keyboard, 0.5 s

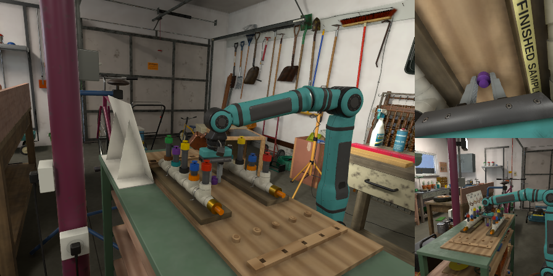R 44 349 852, 0 100 0, -93 0 -37, 28. Camera 376, 1 22 98, 100 -6 0

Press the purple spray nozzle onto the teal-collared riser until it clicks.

> d8 r70 w14 x28
